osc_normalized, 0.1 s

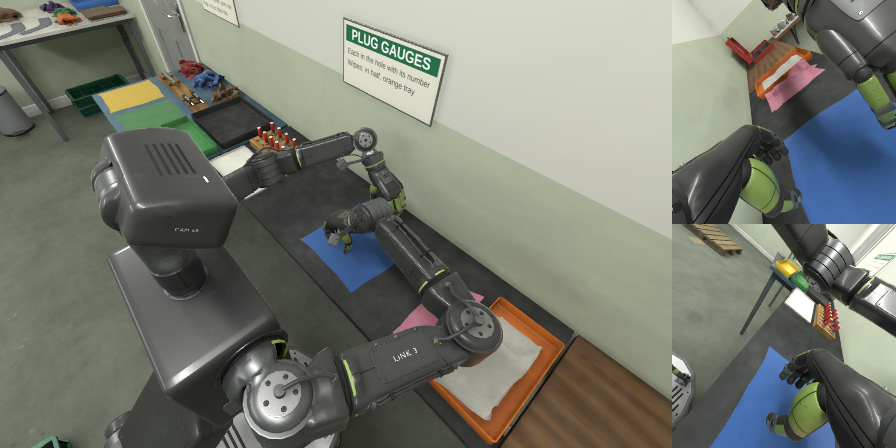R 388 72 87, -1 1 -100, 0 100 1, 50, tips 15 14 124, 21 79 126, 4 80 125, -12 80 121, -28 81 109. L 571 80 87, 0 -2 -100, 0 100 -2, 50, tips 15 -14 124, 21 -79 125, 4 -79 125, -13 -79 122, -28 -82 109. Base. Camera 42 -350 794, 41 51 -75, 77 -64 -1

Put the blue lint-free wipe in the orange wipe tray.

[-0.007, 0.016, -0.023, 0.000, 0.000, 0.000, -0.04, 0.000, 0.000, 0.000, 0.000, 0.000, 0.000, 0.000, 0.000, 0.000, 0.000, 0.000, 0.000, 0.000, 0.000, 0.000, -0.004, -0.002, -0.025, 0.000, 0.000, 0.000, -0.04, 0.000, 0.000, 0.000, 0.000, 0.000, 0.000, 0.000, 0.000, 0.000, 0.000, 0.000, 0.000, 0.000, 0.000, 0.000, 0.000, 0.000, 0.000]
